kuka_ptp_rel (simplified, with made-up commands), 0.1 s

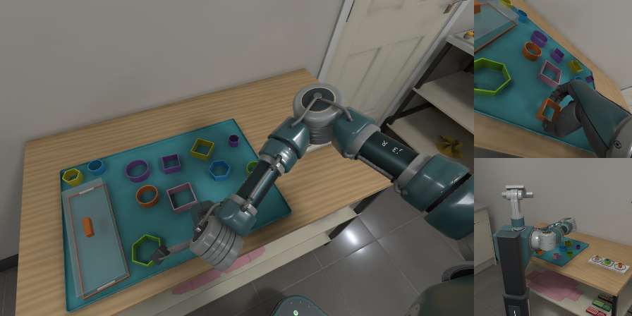R joints 85 17 -106 108 49 -97 127, 491 17 864, 0 -1 -100, 85 -53 1, 39, tips 16 19 124, 23 73 125, 6 73 125, -10 41 61, -21 40 55. Torso joints 684. Base. Camera 289 151 1493, 36 -47 -80, -77 -64 3

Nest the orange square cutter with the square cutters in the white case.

PTP_REL {A1 1.27, A2 2.30, A3 0.89, A4 2.13, A5 0.76, A6 -0.39, A7 -1.16}
GRIP(24.4)
SET_ring({ring_x 0.1, ring_y 0.5, ring_z -1.5})
SET_little({little_x -0.3, little_y -0.2, little_z -1.0})
